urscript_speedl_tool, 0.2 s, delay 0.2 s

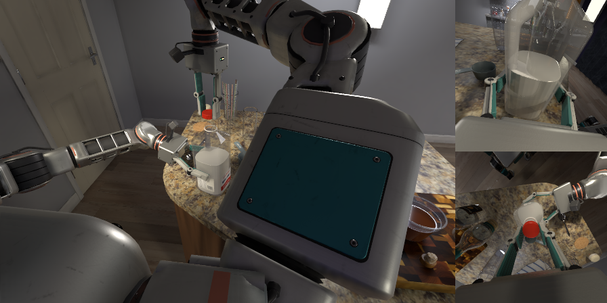R -54 292 606, 0 100 0, -83 0 56, 39. L -57 500 608, 91 26 -32, -34 1 -94, 103. Camera 590, 0 59 81, 100 0 0

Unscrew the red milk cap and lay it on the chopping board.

speedl(in_tool([0.005, -0.073, -0.020, 0.00, 0.00, 0.13]), a=5) # right
rq_move(203) # right
speedl(in_tool([-0.001, 0.001, 0.002, 0.01, 0.02, 0.01]), a=5) # left
rq_move(1) # left
